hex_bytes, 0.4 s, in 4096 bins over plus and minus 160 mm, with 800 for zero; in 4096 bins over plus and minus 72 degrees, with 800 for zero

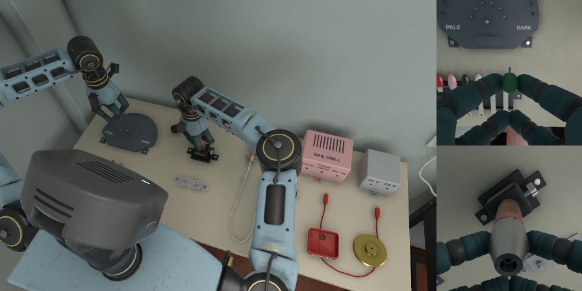R -88 799 558, 0 100 0, 62 0 -78, 18, tips 19 -17 108, 19 17 108, -19 5 103, -19 -6 103. L -324 686 577, 0 100 0, 95 0 -30, 8, tips 18 12 130, 19 -12 131, -19 -6 130, -19 6 130. Base. Camera 901, -2 83 56, 100 2 0

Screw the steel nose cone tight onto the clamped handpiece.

8547538038017FED67F84800800800800800800800800800800800800800800800800800800FFF800800800800800800800800800800800800800800800
